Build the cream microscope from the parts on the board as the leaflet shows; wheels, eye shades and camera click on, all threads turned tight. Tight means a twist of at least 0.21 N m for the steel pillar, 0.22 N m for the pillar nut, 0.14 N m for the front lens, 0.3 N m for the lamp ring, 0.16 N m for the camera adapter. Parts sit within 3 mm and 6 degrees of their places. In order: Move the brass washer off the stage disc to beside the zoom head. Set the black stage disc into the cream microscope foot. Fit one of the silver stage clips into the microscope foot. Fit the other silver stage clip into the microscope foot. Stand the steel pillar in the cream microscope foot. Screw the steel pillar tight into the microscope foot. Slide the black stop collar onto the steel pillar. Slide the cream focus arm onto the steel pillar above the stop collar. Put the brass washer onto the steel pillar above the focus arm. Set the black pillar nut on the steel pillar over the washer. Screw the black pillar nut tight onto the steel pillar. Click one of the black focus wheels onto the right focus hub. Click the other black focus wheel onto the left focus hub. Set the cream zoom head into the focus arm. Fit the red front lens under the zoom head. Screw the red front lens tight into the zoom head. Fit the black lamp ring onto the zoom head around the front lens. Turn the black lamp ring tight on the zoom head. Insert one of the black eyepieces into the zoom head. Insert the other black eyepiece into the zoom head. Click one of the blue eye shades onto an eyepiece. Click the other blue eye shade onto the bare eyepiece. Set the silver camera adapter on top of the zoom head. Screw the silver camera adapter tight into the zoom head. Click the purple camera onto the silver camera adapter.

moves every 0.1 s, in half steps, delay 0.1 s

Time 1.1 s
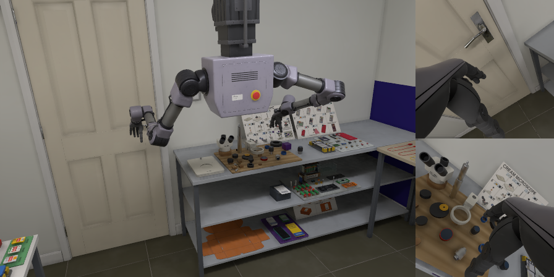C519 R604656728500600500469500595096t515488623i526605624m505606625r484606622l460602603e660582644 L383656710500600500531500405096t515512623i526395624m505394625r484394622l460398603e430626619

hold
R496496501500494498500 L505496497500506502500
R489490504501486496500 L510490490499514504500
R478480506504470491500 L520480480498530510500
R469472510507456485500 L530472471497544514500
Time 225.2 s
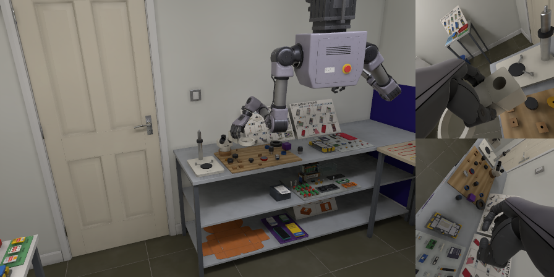C519 R717609770519591537403523496004t515533608i522560609m505544574r489540566l473538559e758595690 L537654710497600508586498552043t515480624i523422625m505422625r487424621l467428610e585622643

L462430539511512506500
L459434543511514506500
L452438543511514506500
L449442543509512506500
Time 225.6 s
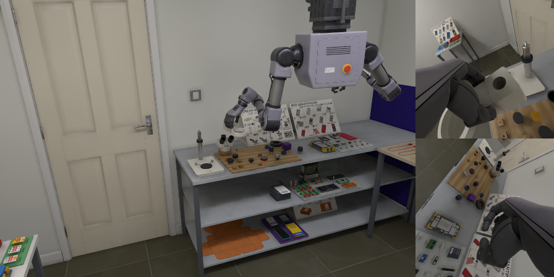C519 R717609770519591537403523496004t515533608i522560609m505544574r489540566l473538559e758595690 L527640719494598517590498543043t515480624i523422625m505422625r487424621l467428610e575621648

L439446541505512505500
L433456538502510502500
L423474529494506499500
L414490521488502498500
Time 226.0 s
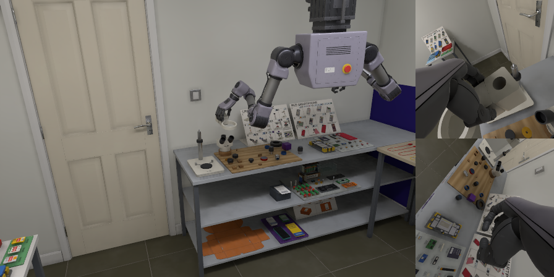C519 R717609770519591537403523496004t515533608i522560609m505544574r489540566l473538559e758595690 L513632727494598517593499536043t515480624i523422625m505422625r487424621l467428610e558616654

L413506509483498494500
L414516499479494494500
L418518504481496494500
L417520516487502495500
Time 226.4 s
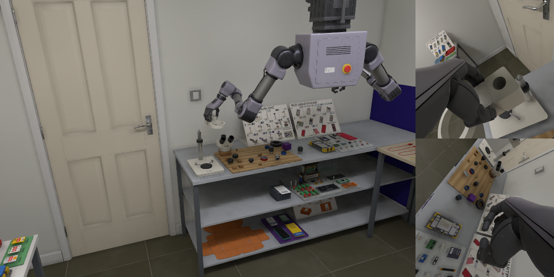C519 R717609770519591537403523496004t515533608i522560609m505544574r489540566l473538559e758595690 L494636728499600503592499538043t515480624i523422625m505422625r487424621l467428610e546608661

L419520527492506498500
L429522530498508502500
L454532523
L480540510
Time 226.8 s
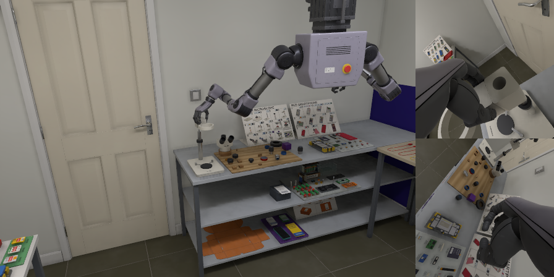C519 R717609770519591537403523496004t515533608i522560609m505544574r489540566l473538559e758595690 L479641733501600500594499534043t515480624i523422625m505422625r487424621l467428610e542603670

L495536503
L500520502
L500506502
Lt506459484r500505500
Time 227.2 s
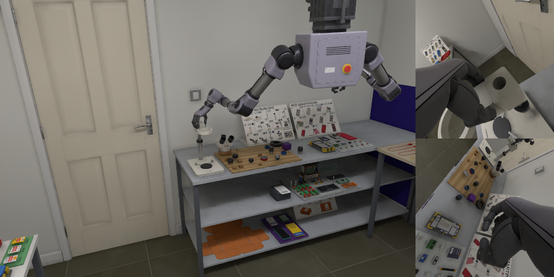C519 R717609770520591537403523496004t515533608i522560609m505544574r489540566l473538559e758595690 L479647733500600500594500534043t515480624i523422625m505422625r487424621l467428610e544604671

hold
hold
hold
Lr500506499
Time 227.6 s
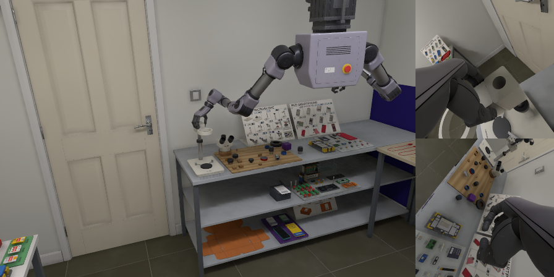C519 R717609770520591537403523496004t515533608i522560609m505544574r489540566l473538559e758595690 L479648733500600500594500534043t516480624i523422625m505422625r487425622l467428610e544604671

L499494504
hold
hold
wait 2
L500500498506502501500
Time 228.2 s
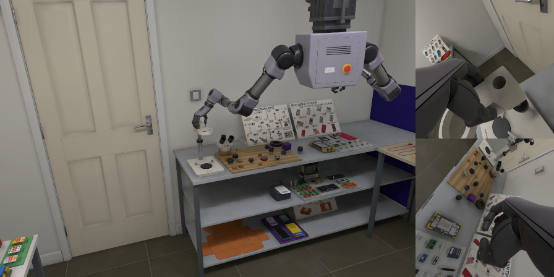C519 R717609770520591537403523496004t515533608i522560609m505544574r489540566l473538559e758595690 L479647734500600500594500534043t516480624i523422625m505422625r487425622l467428610e544604671

L501504494509504504500
L502506490511506504500
L502504492511506504500
L501504494509504504500
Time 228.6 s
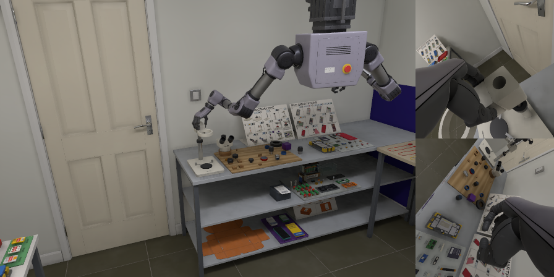C519 R718609770519591537403523496004t515533608i522560609m505544574r489540566l473538559e758595690 L479649733498600507595500531043t516480624i523422625m505422625r487425622l467428610e544606663

L502506498508500502500t503459484
L500504500
L498502502
L497498504
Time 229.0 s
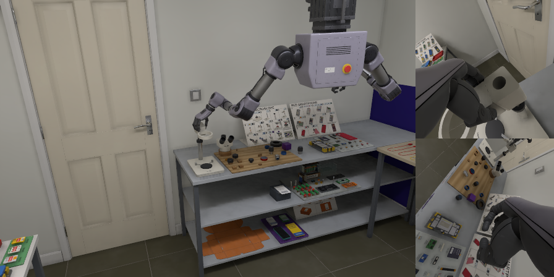C519 R718609770520591537403523496004t515533608i522560609m505544574r489540566l473538559e758595690 L480651732497599511595500530043t515480624i523422625m505422625r487425622l467428610e544607661

L498494508496500499500
L496494507490500498500
L496494509487500495500
L496498507487500495500
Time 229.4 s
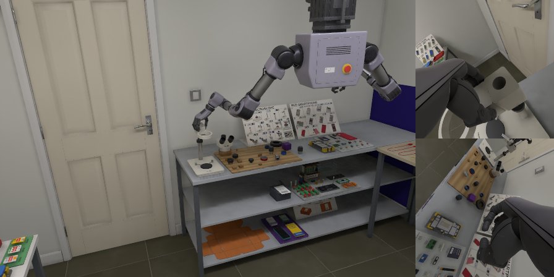C519 R717609770520591537403523496004t515533608i522560609m505544574r489540566l473538559e758595690 L479651733498600507595500530043t515480624i523422625m505422625r487424622l467428610e545606667

L497502504490500498500
L500506502494500499500
L500506502
L500506502
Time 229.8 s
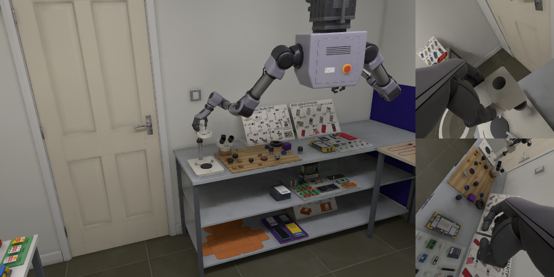C519 R717609770520591537403523496004t515533608i522560609m505544574r489540566l473538559e758595690 L479653734501600500595499531043t515480624i523422625m505422625r487424622l467428610e546605670

L498508500
L498508500
L500506500
L500506502
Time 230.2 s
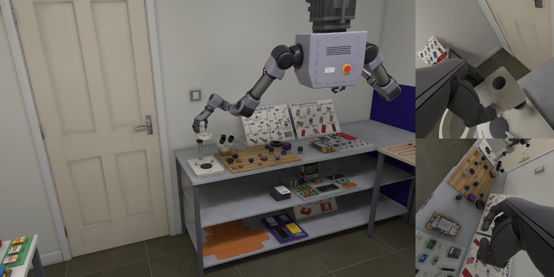C519 R717609770520591537403523496004t515533608i522560609m505544574r489540566l473538559e758595690 L479655734500600500595500531043t515480624i523422625m505422625r487424622l467428610e546605671

L498508502
L498508502
L500506500
L500506500
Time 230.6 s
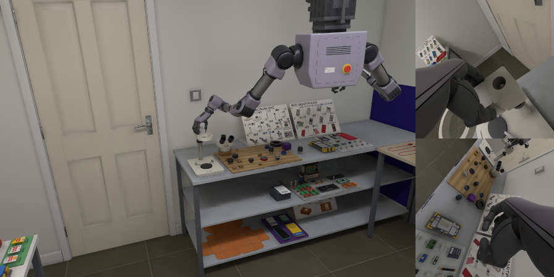C519 R717609770520591537403523496004t515533608i522560609m505544574r489540566l473538559e758595690 L479658734500600500595499531043t515480624i523422625m505422625r487424622l467428610e547606671

L500508500
L500508502
L498508502
L498506502
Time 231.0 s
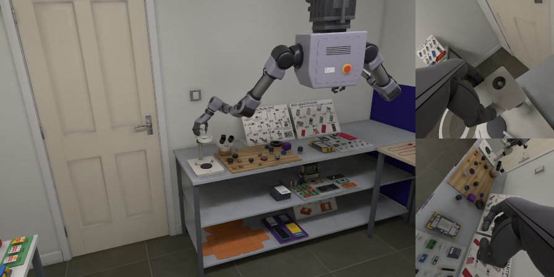C519 R717609770520591537403523496004t515533608i522560609m505544574r489540566l473538559e758595690 L479660734500600500595500531043t515480624i523422625m505422625r487424622l467428610e548606672

L500506500
L500506500
L498508500
L498508502
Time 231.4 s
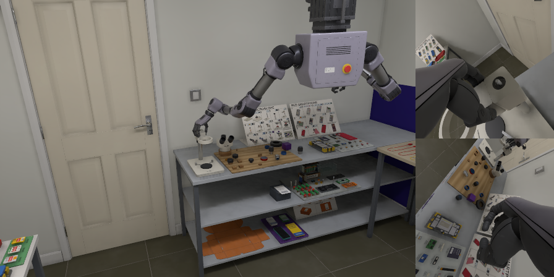C519 R717609770520591537403523496004t515533608i522560609m505544574r489540566l473538559e758595690 L479663734500600500595500531043t515480624i523422625m505422625r487424622l467428610e548606673

L500508502
L500502500
hold
hold
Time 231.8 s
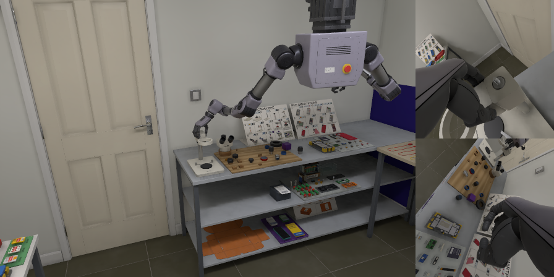C519 R717609770519591537403523496004t515533608i522560609m505544574r489540566l473538559e758595690 L479664734500600500595500531043t515480624i523422625m505422625r487424622l467428610e549606673

L500502502t504463487i499522495m500514496
Lt502482496i499510499m500506499r500503500
Lt501500500i500499500m500500501r500499500
L500502500t500501500m500499500l500499500
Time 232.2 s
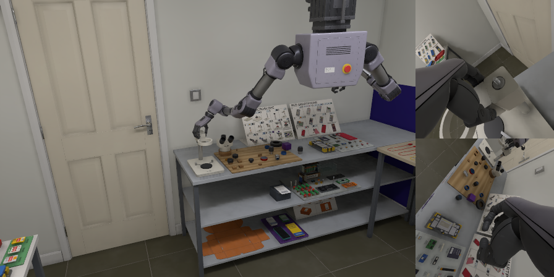C519 R717609770519591537403523496004t515533608i522560609m505544574r489540566l473538559e758595690 L479664734500600500595500531044t515481624i523422625m505421625r487424622l467428610e549606673

Li500499500r500499500
Lt500499500i500499500m500499499r500499500l500498500
Lt500501500i500498500m500498500r500498500l499497500
Lt500505500i501494500m500494500r499494500l499493500
Lt501511499i501492500m500492500r499490499l498490500
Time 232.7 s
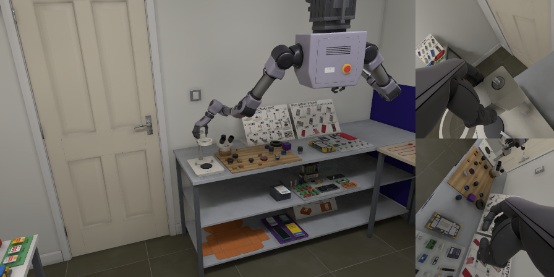C519 R717609770519591537403523496004t515533608i522560609m505544574r489540566l473538559e758595690 L479665734500600500595500531051t515484624i524418625m505418625r486420622l466424610e549606673

Lt500510500i501493500m500492500l498490500
Lt500505500m500496500r500497500
Li500499500m500499500
Li500502500m500502500
Lt500499500i500503500m500503500
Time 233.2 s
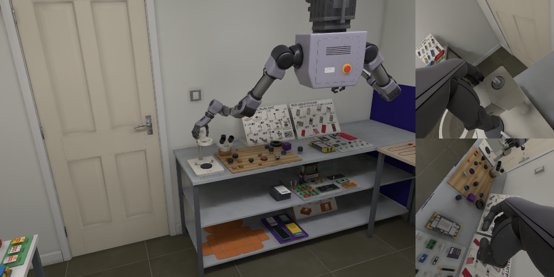C519 R717609770519591537403523496004t515533608i522560609m505544574r489540566l473538559e758595690 L479665734500600500595500531066t515493624i524411625m505411625r486414622l464414610e549606673

hold
hold
L500498500
L500488500
L500476500
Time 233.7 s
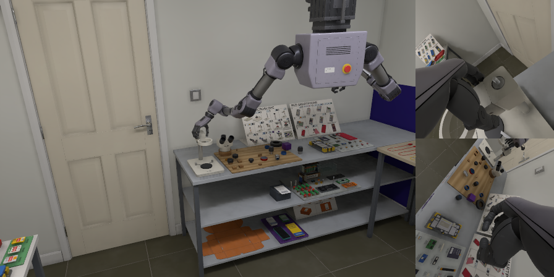C519 R717609770519591537403523496004t515533608i522560609m505544574r489540566l473538559e758595690 L479664734500600500595500531063t515493624i524414625m505414625r486414622l464414610e549606673

L500462500
L498450500
L498430500
L500414500
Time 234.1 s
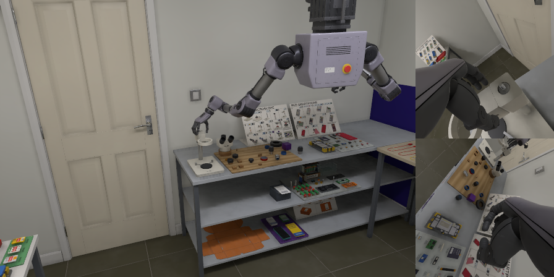C519 R717609770519591537403523496004t515533608i522560609m505544574r489540566l473538559e758595690 L479655734500600500595500531063t515492624i524414625m505414625r486414622l464414610e546605670

L500422500
L500444500
L500470500
hold
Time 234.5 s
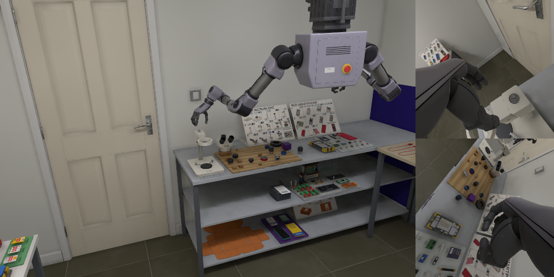C519 R717609770519591537403523496004t515533608i522560609m505544574r489540566l473538559e758595690 L479640734500600501595500531063t515492624i524414625m505414625r486414622l464414610e542603669

hold
hold
hold
B502502498
B509509491
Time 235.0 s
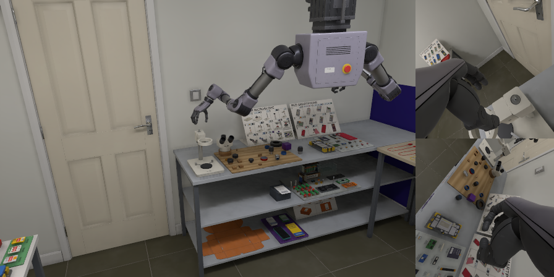C519 R717609770520591537403523496004t515533608i522560609m505544574r489540566l473538559e757595690 L479640734500600500595500530063t515492624i524414625m505414625r486414622l464414610e542603670

B518518482
B524524476
B521521479
B512512488
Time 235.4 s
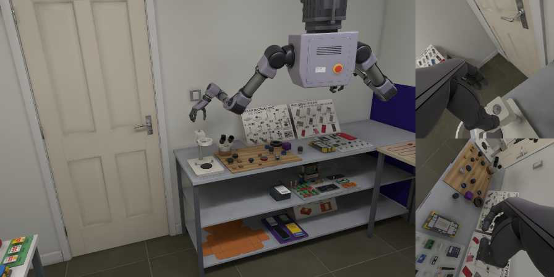C519 R715609773522591536403522502004t515533608i522560609m505544574r489540566l473538559e750595690 L474639752500600500597500525063t515492624i524414625m505414625r486414622l464414610e534603683

hold
hold
hold
hold
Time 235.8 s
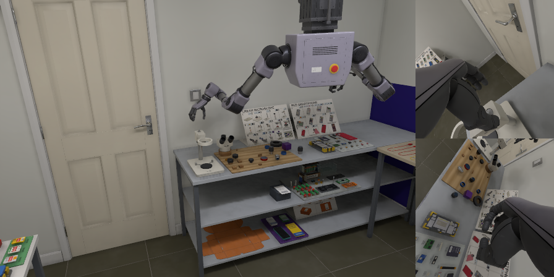C519 R715609773522591536403523502004t515533608i522560609m505544574r489540566l473538559e750595690 L475640753500600500597500524063t515492624i524414625m505414625r486414622l464414610e533603685

hold
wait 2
Lt500503501i500496501m500510497r500504499
Lt500510501i501489501m500527485r502520492l503513500
Lt500516500i501484500m500537467r503540473l508538489
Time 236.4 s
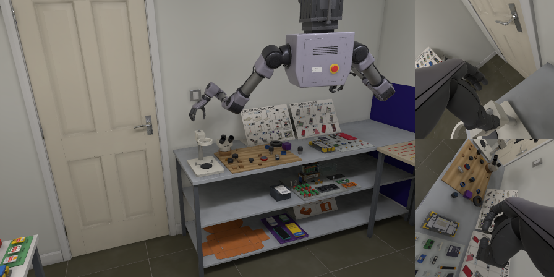C519 R715609773522591536403523502004t515533608i522560609m505544574r489540566l473538559e750595690 L475640753500600500597500524064t515496625i524409626m505425621r486421620l464417610e533603685

Lt500516498i501486498m500531457r503539455l509546468
Lr501524454l506532453
Lm500505485l502512464
Lm500502493
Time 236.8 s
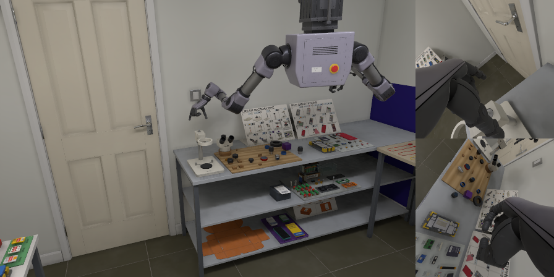C519 R715609773522591536403523502004t515533608i522560609m505544574r489540566l473538559e750595690 L475640753500600500597500524071t515512623i526395624m505456579r489460570l473463566e533603685

Lm500500495r500500497l500500495
L507496497500502500500t500498500i499507501m500500496l500499496
L522484494500508500500t500495501i499510501r500500499
L547476487500518500500t500492501i499512501
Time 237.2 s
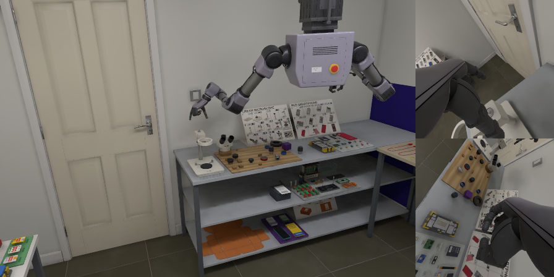C519 R715609773522591536403523502004t515533608i522560609m505544574r489540566l473538559e750595690 L477638753500600500598500521065t515510624i525402625m505456574r489460567l473462560e533604683

L580472475500530500500t500490501i499511498
L607478466500540500500t500489500i499511493
L620490463498546500500t500489495i499511489
L617516466498544498500t500489489i499510486
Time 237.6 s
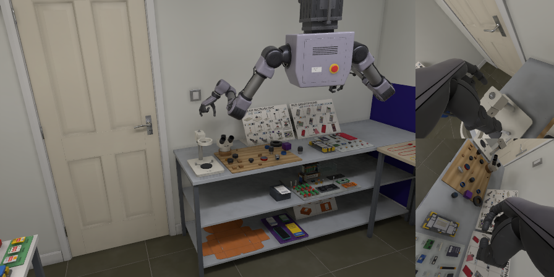C519 R715609773522591536403523502004t515533608i522560609m505544574r489540566l473538559e750595690 L498633747499600500600501494044t515496624i524417619m505456574r489460566l473462560e538610668

L602552472500538498500t501489485i500503493
L582586476500532498500t500492489i500503495
L561608482498524498500t500495501i500505498m500500499r500500499l500500499
L539616488500514500500t500501501i500500499m500500501r500501500l500501500
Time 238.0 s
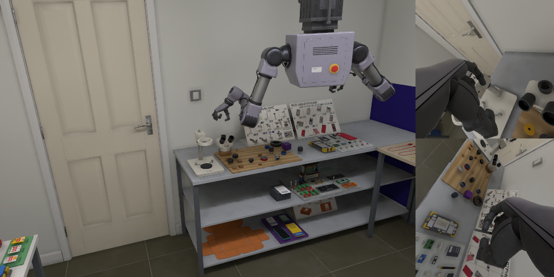C519 R715609773522591536403523502004t515533608i522560609m505544574r489540566l473538559e750595690 L516650742500600500595500470029t515485611i524424610m505456574r489460566l473462559e554618655

L524624493502508500500t500498498i500501499m500500501r500500501
L515626495500506498500t501491494i500506498m500500498r500500498l500500499
L511626496500504498500t500500498i500500499m500500499r500499500l500499500
L509628498502504500500t500501499i500498501
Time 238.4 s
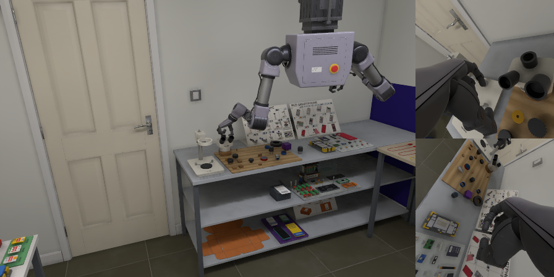C519 R715609773522591536403523503004t515533608i522560609m505544574r489540566l473538559e750595690 L520681741500600499594500465024t516481609i523427608m505456573r489460565l473462559e564621653

L509628498502504500500m500500501r500500501l500500501
L509610498
L507584497502502500500
L504550499
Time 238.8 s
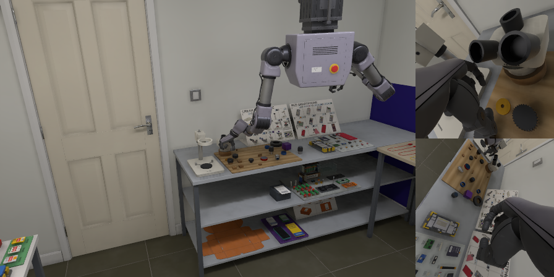C519 R715609773522591536403523503004t515533608i522560609m505544574r489540566l473538559e750595690 L522701740500600500593500463028t516483609i524423610m505456574r489460566l473462560e568622658

L500522500
L500506500
hold
hold
hold
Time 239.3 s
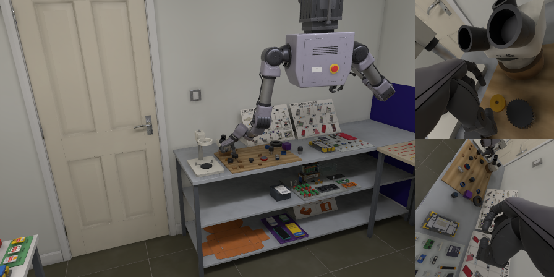C519 R715609773522591536403523502004t515533608i522560609m505544574r489540566l473538559e750595690 L522704740500600500593500463028t516483609i524423610m505456574r489460566l473462560e568622659

hold
hold
L498500498
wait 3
L500514502
L500528502
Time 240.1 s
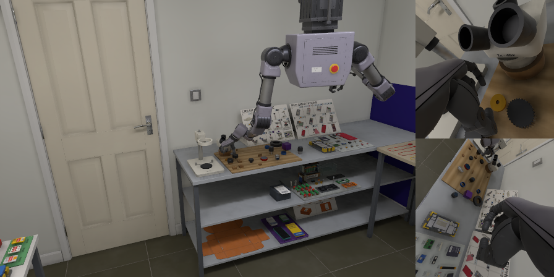C519 R715609773522591536403523502004t515533608i522560609m505544574r489540566l473538559e750595690 L522704740500600500593500463028t516483609i524423610m505456574r489460566l473462560e568622660

L502534502
L502536502
L500532502
L500524502
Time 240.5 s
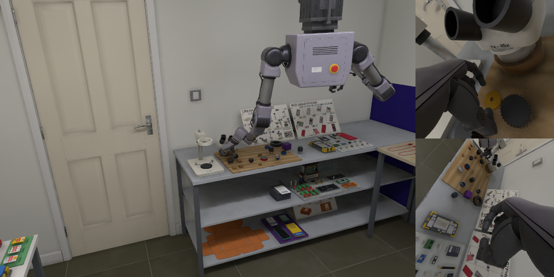C519 R715609773522591536403523503004t515533608i522560609m505544574r489540566l473538559e750595690 L522712740500600500593500463028t516483609i524423610m505456574r489460566l473462560e568621665

L500514500
hold
hold
hold
L500504500
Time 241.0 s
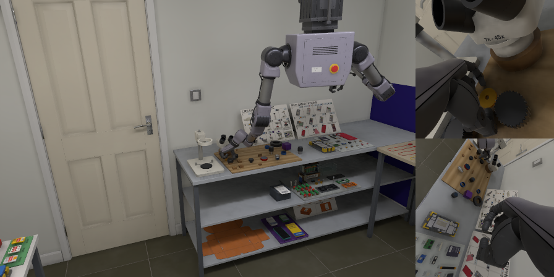C519 R715609773522591536403523502004t515533608i522560609m505544574r489540566l473538559e750595690 L522714740500600500593500463028t516483609i524423610m505456574r489460566l473462560e568621667

L500508500
L500508500
L500506498
L500506498
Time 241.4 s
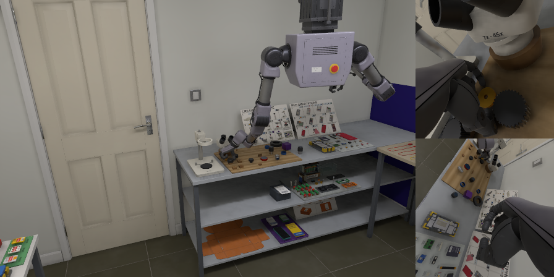C519 R715609773522591536403523503004t515533608i522560609m505544574r489540566l473538559e750595690 L522715740500600500593500463028t516483608i524424609m505456574r489460566l473462560e568621668

L500500498
hold
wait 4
Lt500494500i500503500
Lt500493500i500505500
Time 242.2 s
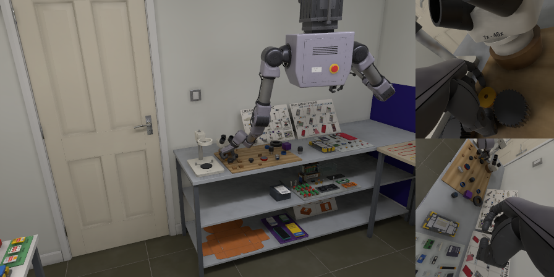C519 R715609773522591536403523502004t515533608i522560609m505544574r489540566l473538559e750595690 L522715740500600500593500463028t516483609i524424610m505456574r489460566l473462560e568621668

hold
Li500505500
Lt500499500i500505500
Lt500502499i500502499
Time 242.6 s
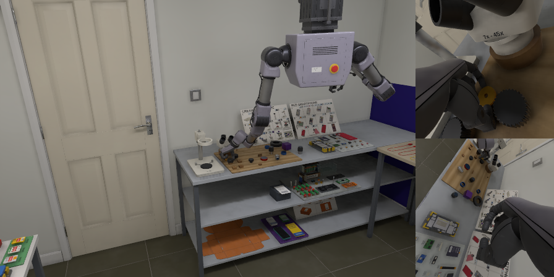C519 R715609773522591536403523502004t515533608i522560609m505544574r489540566l473538559e750595690 L522715740500600500593500463020t516477609i523429610m505456574r489460566l473462560e568621668

L502502500t500499499i500503499m500500498r500500498l500500498
Lm500500497r500500497
Lt501495499i500503499m500500497l500500497
L500502500i500504499m500500497r500500497
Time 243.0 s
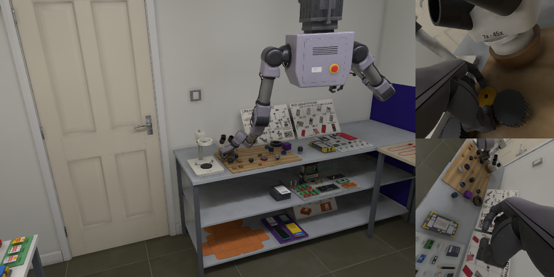C519 R715609773522591536403523502004t515533608i522560609m505544574r489540566l473538559e750595690 L522715740500600500593500463020t515478608i523430609m505456572r489460564l473462558e568621668

Lm500500497r500500497l500500498
Lm500500497l500500498
Lm500500497r500499498
Ll500499498
